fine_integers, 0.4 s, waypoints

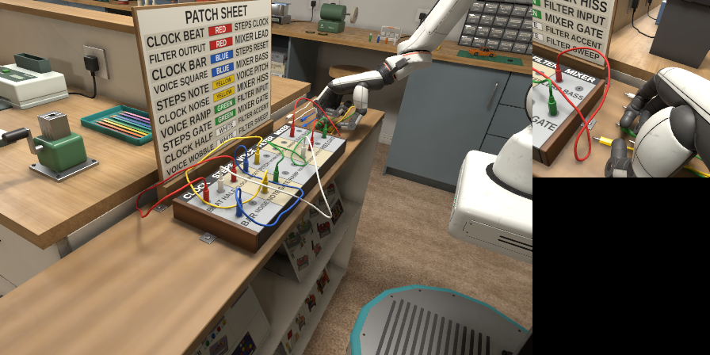R 535 -107 28, 9 41 -91, 99 6 13, 8, tips 24 46 154, 25 88 156, 9 62 105, -14 57 94, -30 56 84. Base. Camera 245 830 421, 40 -76 -51, -87 -50 6
53486,-10669,2772,-19348,-21231,-5544,788,2446,4557,15423,2487,8799,15633,917,6151,10505,-1418,5701,9383,-3048,5553,8448,0,0,0

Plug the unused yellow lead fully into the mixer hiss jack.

53643,-9590,6,-18851,-21621,-5956,816,2442,4550,15424,2483,8787,15568,910,6172,10539,-1428,5704,9329,-3015,5591,8453,4,8,0
